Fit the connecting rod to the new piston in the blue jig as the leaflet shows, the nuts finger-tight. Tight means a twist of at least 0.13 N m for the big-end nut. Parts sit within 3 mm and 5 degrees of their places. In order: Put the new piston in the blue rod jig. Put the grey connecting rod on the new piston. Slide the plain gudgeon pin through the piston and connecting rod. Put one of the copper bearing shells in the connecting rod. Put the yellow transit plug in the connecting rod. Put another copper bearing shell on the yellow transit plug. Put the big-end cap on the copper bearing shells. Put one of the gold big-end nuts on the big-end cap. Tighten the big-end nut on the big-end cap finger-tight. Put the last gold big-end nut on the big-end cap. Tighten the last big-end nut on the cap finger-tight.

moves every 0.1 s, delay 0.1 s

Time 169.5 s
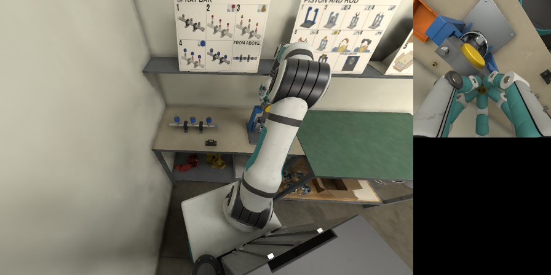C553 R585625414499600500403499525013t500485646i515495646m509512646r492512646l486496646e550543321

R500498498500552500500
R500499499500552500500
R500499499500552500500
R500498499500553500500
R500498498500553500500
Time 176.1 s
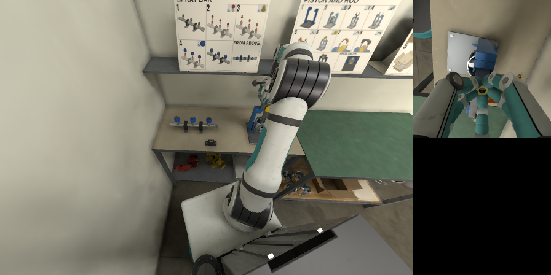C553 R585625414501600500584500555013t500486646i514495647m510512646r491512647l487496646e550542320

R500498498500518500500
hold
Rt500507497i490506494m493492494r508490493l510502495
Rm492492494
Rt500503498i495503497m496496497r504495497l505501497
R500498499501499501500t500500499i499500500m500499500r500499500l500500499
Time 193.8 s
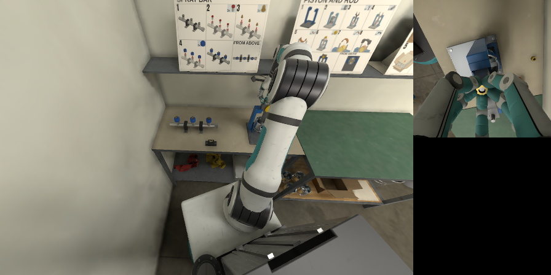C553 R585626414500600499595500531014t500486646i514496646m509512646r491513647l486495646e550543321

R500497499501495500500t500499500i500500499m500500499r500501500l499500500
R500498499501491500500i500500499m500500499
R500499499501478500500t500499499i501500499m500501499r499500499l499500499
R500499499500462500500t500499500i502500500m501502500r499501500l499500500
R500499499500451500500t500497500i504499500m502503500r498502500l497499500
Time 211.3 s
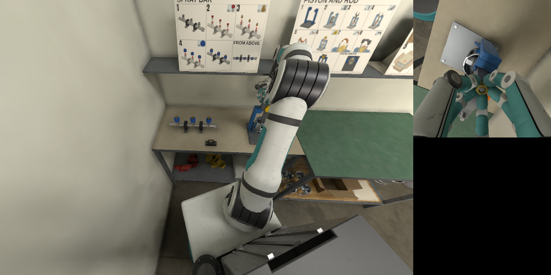C553 R585626415500600500549500587016t500484647i516495647m510513647r491513647l485495647e550543321

R500500498500502500500t500505497i494502496m495494495r504495496l506502496
Rt500513492i483506489m489485488r510486488l517506489
R499500499500501500500t500520488i474509481m483477480r515478480l525508481
R499499499500502500500t500520487i473509480m483476480r516477480l526508480
R499498499500505500500i473507481m484477480
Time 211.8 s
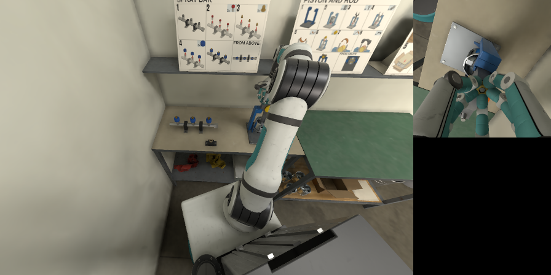C553 R585627415500600500552500586012t500485646i514497645m508511646r493511645l487496645e550543321

R499498499500510500500t500519488r515478481l525507481
R499499499500516500500
R499499499500521500500i474507481
R499499499501524500500l526504481
R499499499501523500500
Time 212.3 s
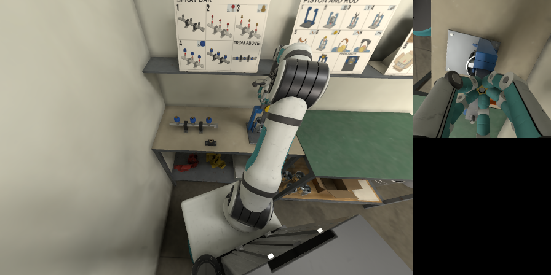C553 R585627415500600500572500569011t500485646i513494645m509509645r495512645l486499645e550543321

R499499498500514500500i477511482m482481481r512476481l528500481
R499499498500505500500i477512482m480482481r510475481l528498481
hold
Ri478513482m479483482r508474481l529496481
Rt500514491i482509487m485485487r509482487l522501486
R499497498t500505497i494504496m494495496r502493496l508499496
R499496498t500499500i501500500m500501500r500501500l499500500
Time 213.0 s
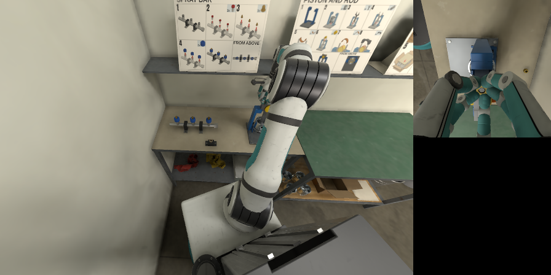C553 R585627415500600500583500556011t500486645i512493645m511508645r496513645l486501645e550543321

R499496499500499500500
Rt500499500m500500499r500500499
Ri500500499m500500499r499499499l500499499
R500498498500499500500t500497499i502499499m501502499r498501499l499498499
Rt500498500i503499500
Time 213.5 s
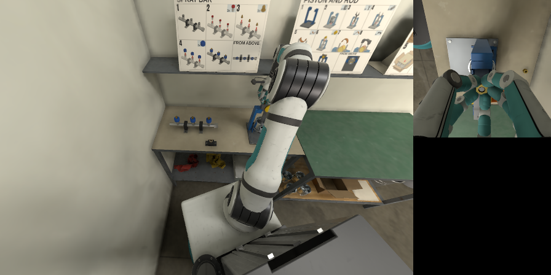C553 R585626415500600500582500557017t500483645i514492645m512510645r494515645l483500645e550543321

Rt500499500
Ri501500500
Rt500500501i501501501m501502501r498501501l499498501
Rt500498501i502501501m500504501r496501501l498497501
Ri502501501l498496501
R500497499t500497500i503501501m500504501r496501501l498497501
R500488498t500497500i504500501m501503501r497501501l498497501
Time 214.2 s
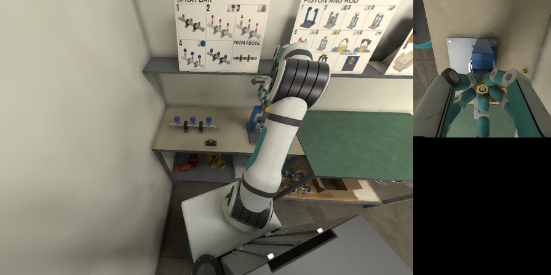C553 R585626415500600500582500557022t500481646i517493646m513514646r490517646l481496646e550543321

R498480494
R493480483497502502500
R488486471494505504500m500501500r499501500
R484500461492510505500
R483513454491514506500
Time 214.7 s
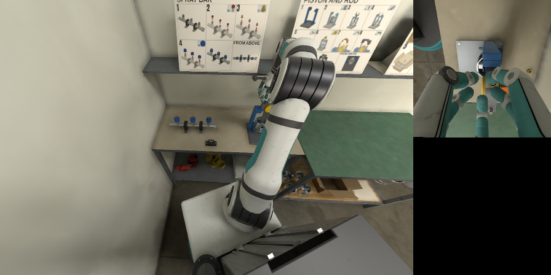C553 R582619408497600496584505554028t500478646i521493647m513517647r487517647l479493647e549540316

R484521450490518507500
R486523449489520508500
R487524449489521508500
R487524449488522507500
R487523450487524507500
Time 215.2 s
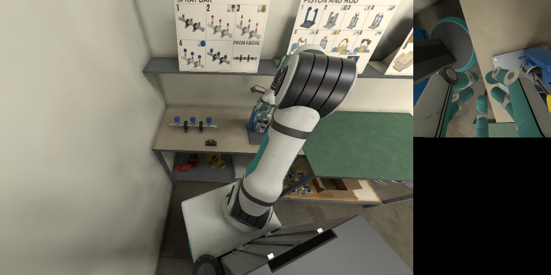C553 R572631379479596481595525517028t500478646i521493647m513518646r487518647l479493647e547534304

R487521454488524508500
R492513471492516505500
R497504489
hold
hold
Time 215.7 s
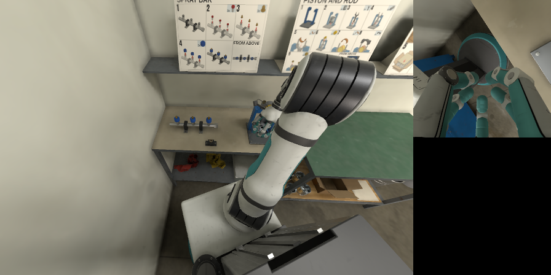C553 R568638364465590476594533487028t500478646i521493647m513518646r487518647l479493647e547533301

hold
hold
R501500500
hold
hold
hold
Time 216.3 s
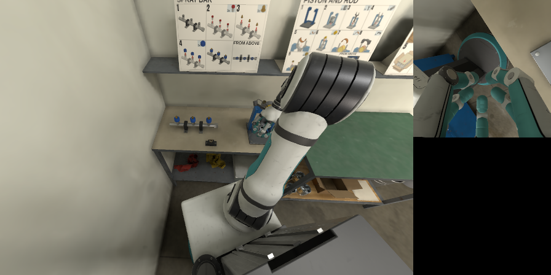C553 R568638364465590475594533487028t500478646i521493647m513518646r487518647l479493647e547533301

B499498500
B494491500
B488482500
B482472500
B477464500
B474459500
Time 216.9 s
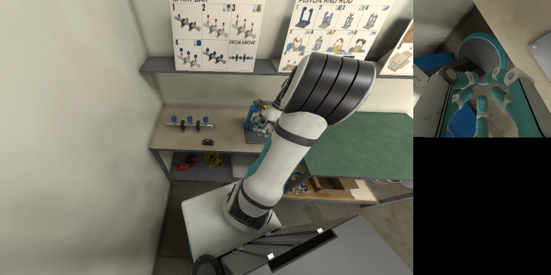C553 R568638364465590475594532487028t500478646i521493647m513518646r487518647l479493647e551533300

B472456500
B471455500
B472456500
B474460500
B478465500
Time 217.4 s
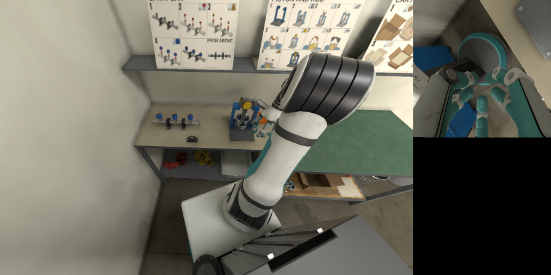C553 R568638364465590475594533487028t500478646i521493647m513518646r487518647l479493647e547533301

B482473500
B488482501
B494491501
hold
hold
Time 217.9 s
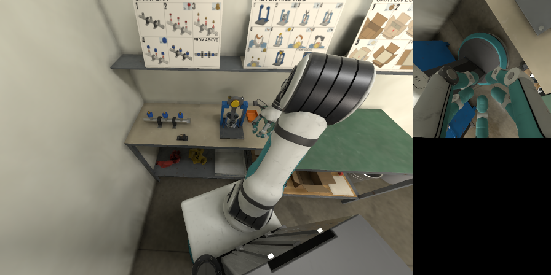C553 R567638364465590475594533487028t500478646i521493647m513518646r487518647l479493647e546533301

hold
hold
R509506522504504500500
R517513545508509501500
R521517556509512501500
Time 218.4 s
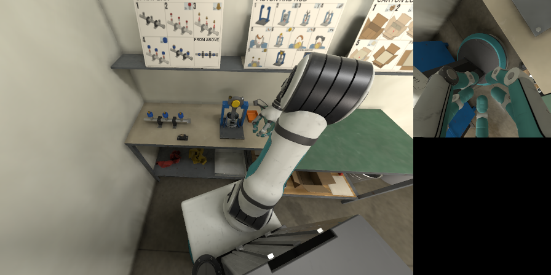C553 R570640371464591480593533484028t500478646i521493647m513518646r487518647l479493647e551535307

R520517556510513501500
R519517555510515502500
R519518554509517502500
R518520554508520503500
R515520555507522505500
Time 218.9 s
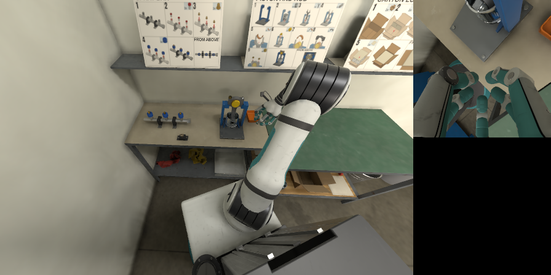C553 R580650401459591504585540465028t500478646i521493647m513518646r487518647l479493647e561547322

R511521555506526507500
R505521555505529509500
R496520555503531512500
R487518554501532515500
R479517552500531517500
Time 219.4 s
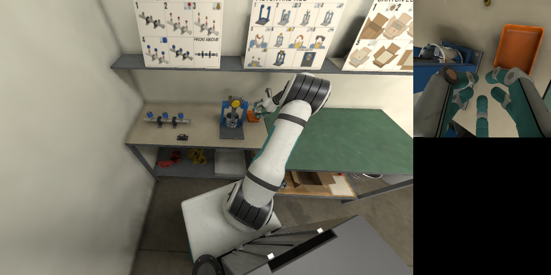C553 R583661431453582532550555433028t500478646i521493647m513518646r487518647l479493647e567562335

R473516551500529518500
R470517550501527517500
R469519549502524515500
R472523548503521512500
R476525545503518509500
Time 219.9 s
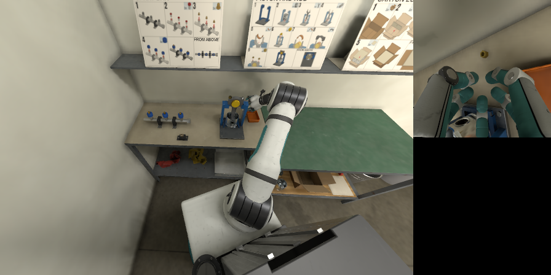C553 R570670457451569553501561421029t500478646i521493647m513518646r487518647l479493647e565573344

R486516528503512506500
R494504510502505502500
hold
hold
hold
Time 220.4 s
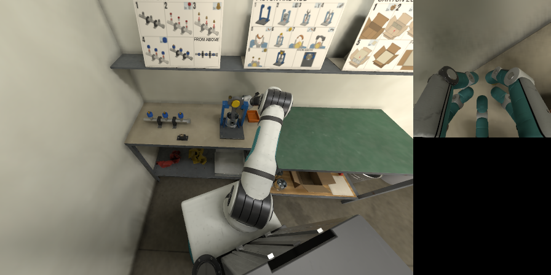C553 R564677470455563563482563424029t500478646i521493647m513518646r487518647l479493647e562581350

hold
hold
R498499498
hold
R499498499
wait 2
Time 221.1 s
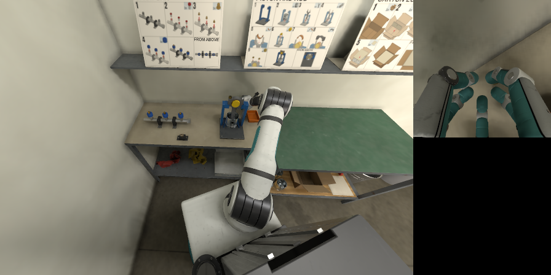C553 R564677470455563563482563424029t500478646i521493647m513518646r487518647l479493647e561581350

Rt500502500m497496500l501501500
Rm493491494
Rm493491494
Rm493491494l501500500
Rm494491493
Rm494492493
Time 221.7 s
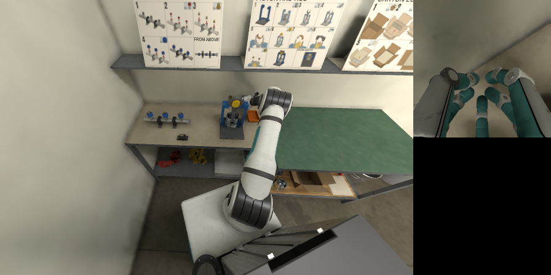C553 R564677470455563563482563424020t500480646i521493647m506509641r487518647l480494647e561581350

Rm494492493
Rm494492492
Rm495493492
Rm495493491
Rm495493491
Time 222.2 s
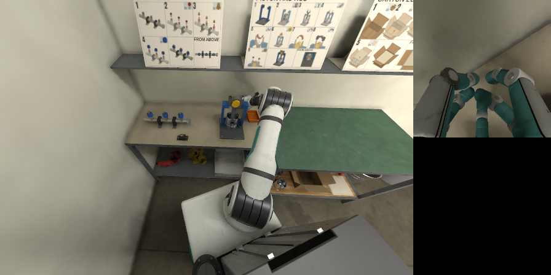C553 R564677470455563563482563424016t500480646i521493647m497495629r487518647l481494647e561581350

Rm495494491
Rm496494491
Rm496494490
Rm496495490
Rm496495490
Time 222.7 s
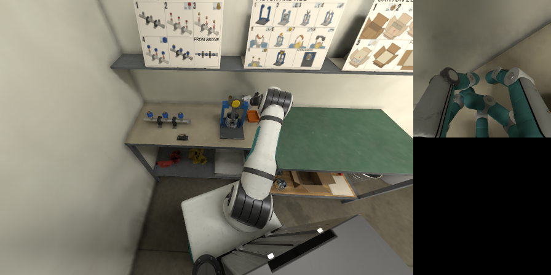C553 R564677470455563563482563424024t500480646i521493647m490486615r487518647l481494647e561581350

Rm498497492
Rm499498493
Rm500499495
Rm500500495
Rm500500496
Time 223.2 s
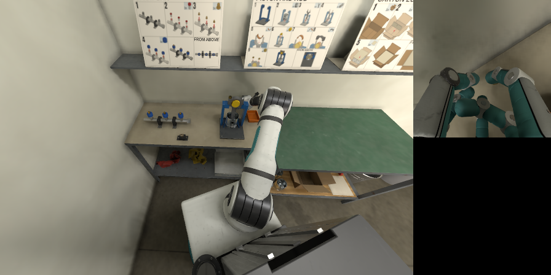C553 R564677470455563563482563424027t500480646i521493647m487482602r487518647l481494647e561581350

Rm500500496
Rm500500496
Rm500500496
Rm500501496
Rm500501496
Rm500501497
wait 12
R501504500
R502510501
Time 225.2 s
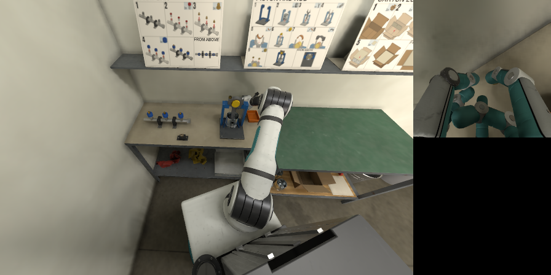C553 R564677470455563563482563424026t500480646i521493647m487483593r487518647l481494647e562581350

R503513502
R503511503
R501507501
hold
hold
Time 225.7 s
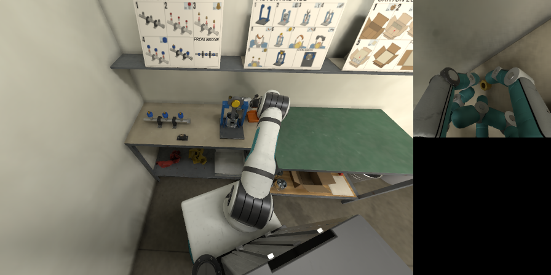C553 R565682471455563563482563424026t500480646i521493647m487483593r487518647l481494647e562586352

R497501500
R494504502
R493505503
R493505503
R493504503
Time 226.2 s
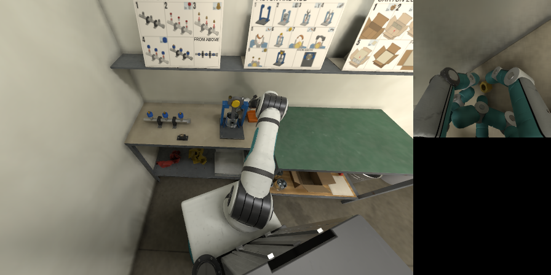C553 R563685472455563563482563424026t500480646i521493647m487483593r487518647l481494647e562588353

R493504502
R496502501
hold
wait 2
Ri495502500r503496500
hold
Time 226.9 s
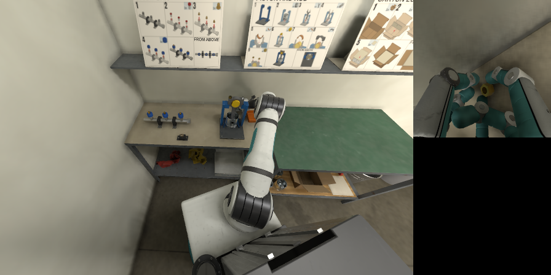C553 R561686473455563563482563424026t500480646i521493647m487483593r487518647l481494647e561590354

Ri495502500r503496500
Ri495502500r503496500
Ri495502500r503496500
Ri494502499r503496500
Ri494502499r503496500
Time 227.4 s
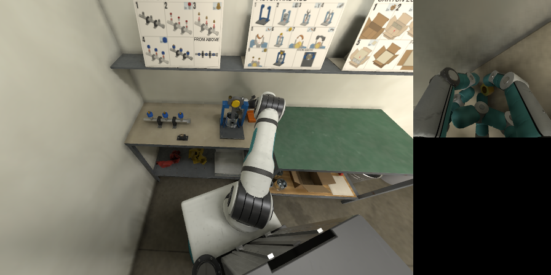C553 R561686473455563563482563424023t500480646i515495648m487483593r490513648l481494647e561589354

Ri493503498r504496499
Rr506495498
hold
R499499499i494503497
hold
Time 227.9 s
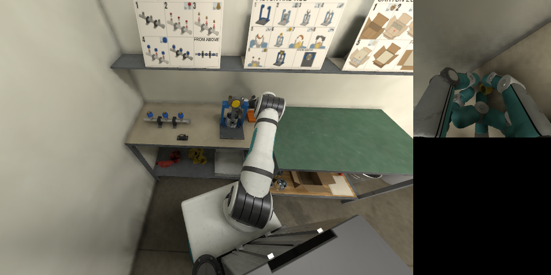C553 R561686473455563563482563424022t500480646i514495649m487483593r490512649l481494647e561589354

R499498499
R500492498
R502485496
R506481492
R511481486501499500500
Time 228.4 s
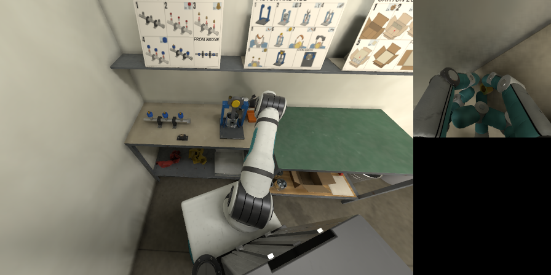C553 R561683472455563563482563424022t500480646i514495649m487483593r490512650l481494647e561585352

R520484473500497499500
R527487459500495499500
R528489451500493499500
R525489448500493499500
R521489447499493499500
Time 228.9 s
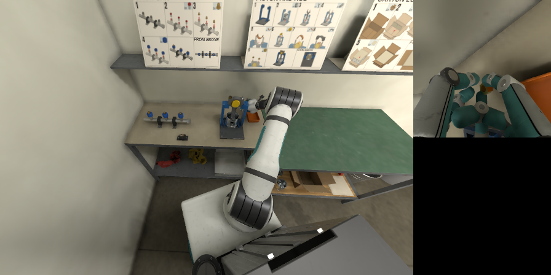C553 R573676454452564560488564424022t500480646i514495649m487483593r490512650l481494647e568572342

R519490446498493500500
R517491445498493501500
R515493444499494501500
R513498443500494501500
R512504444500495501500
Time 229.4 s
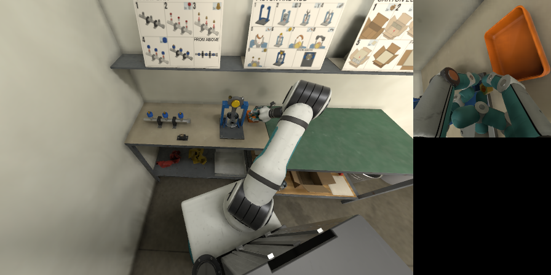C553 R582672425446564554496563422022t500480646i514495649m487483593r490512650l481494647e574561330

R511517451500497502500
R509528461501498502500
R505522478
R501507492
hold
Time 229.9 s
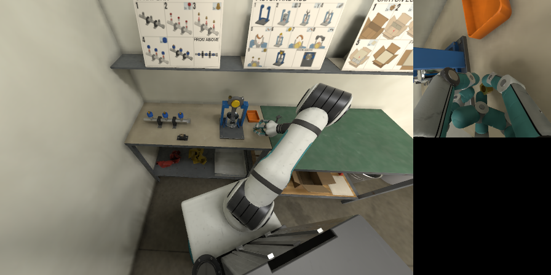C553 R587680406442562553498564423022t500480646i514495649m487483593r490512650l481494647e580562326

hold
R500505499499500501500
R500510499498500501500
R501511499498500501500
R500509499499500501500
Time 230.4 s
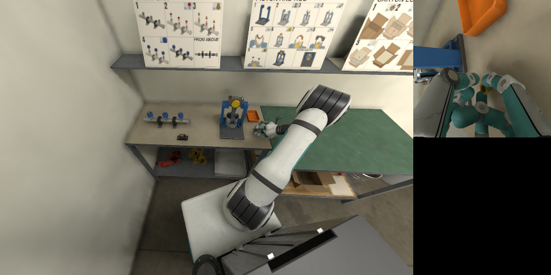C553 R587683406441562552497562422022t500480646i514495649m487483593r490512650l481494647e581564327

R500507499
R500505499
hold
R499500499
hold
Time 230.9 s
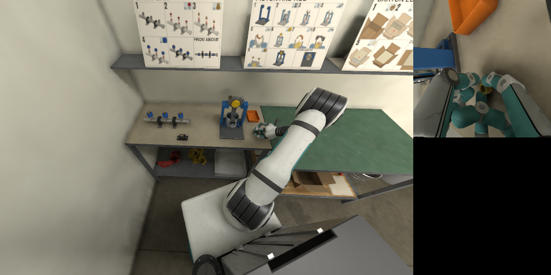C553 R587687406441562551497562421022t500480646i513494649m487483593r490512649l481494647e582567328

hold
Ri505498501r498503501
Rr497505501
Ri505499500
Ri505499500r498503500
Ri505500500
Rr500501500
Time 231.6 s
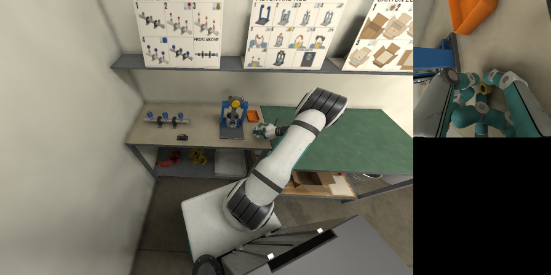C553 R587687406441562551497562421025t500480646i518492648m487483593r487515650l481494647e582567328

Rr502500500
Ri501502502r503498500
Ri496504500r504497499
Rr504496499
Ri496505500r500499500
Rr498501500
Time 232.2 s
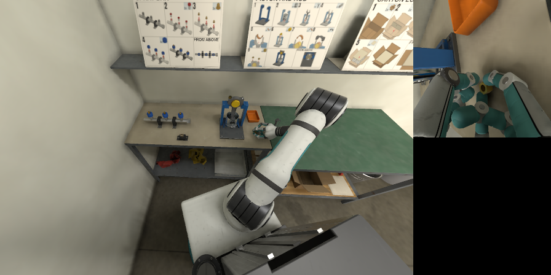C553 R587687406441562551497562421022t500480646i516494649m487483593r490512649l481494647e582567328

Ri500502501r497502501
Ri503501500r497502500
Ri505499500r499501500
Rr501500500
Ri505498500
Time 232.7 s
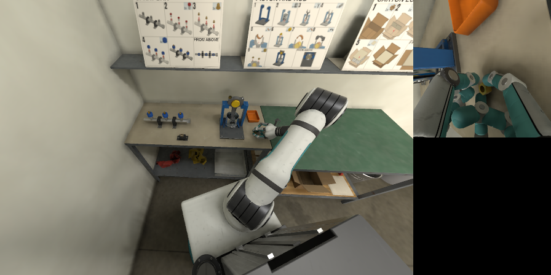C553 R587687406441562551497562421024t500480646i516494648m487483593r487515650l481494647e582567328

Ri506498501r501499500
R502496497i506498501r502499499
R509490492i505498502
R514484487i501500501r500500499
R515482485i499501499r498504500
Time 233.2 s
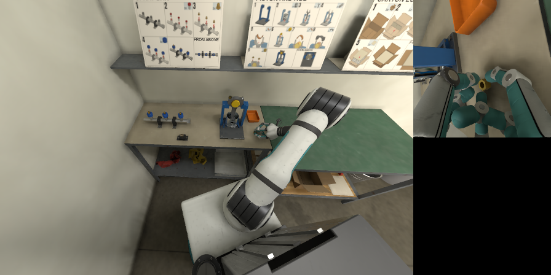C553 R590684404441562551497562421023t500480646i522491650m487483593r489513649l481494647e583566327

R512486488i499501498r497505500
R505493494i501501499r498505500
Ri501501499
Ri500501499r499502499
Rr500500499
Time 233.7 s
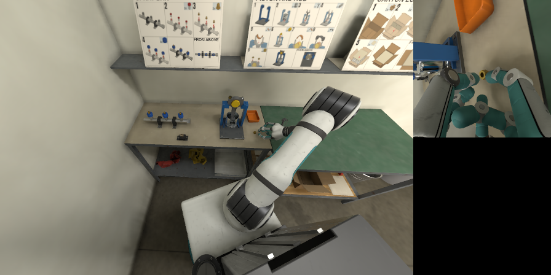C553 R594680400441562551497562421027t500480646i521493647m487483593r486519648l481494647e584562323

Ri500500499r500500498
Rm501500506
Rm503503510r500500499
Rm503503510
Rm503504510
Rm503504510
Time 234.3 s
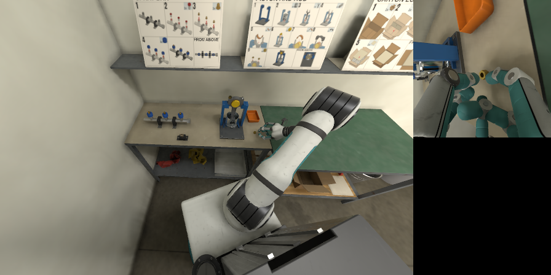C553 R594680400441562551497562421024t500480646i521493647m490486603r487518647l481494647e584563323

Rm503505510
Rm503505509
Rm504505509
Rm504506509
Rm504506509
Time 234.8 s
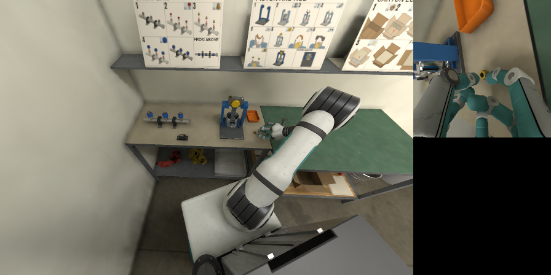C553 R594680400441562551497562421018t500480646i521493647m495493619r487518647l481494647e584563323

Rm505506508
Rm505507508
Rm505507508
R498498497500498500500t500497500i501500500m513518519l497499500
R488491485503487499500m512516516r499501500
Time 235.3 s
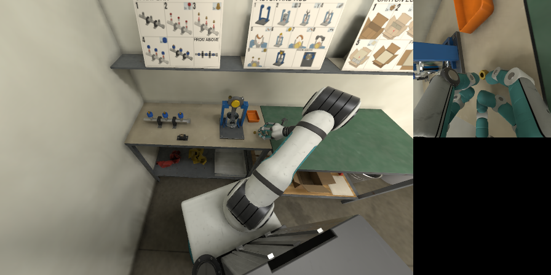C553 R593680400440562550497561421017t500479646i521493647m504505634r487518647l480494647e584563323

R477484470507474497500t500497500m511514512l497499500
R470484461509467498500m505507505
R469487459509465500500
R471492460509465500500
R475497461510465500500
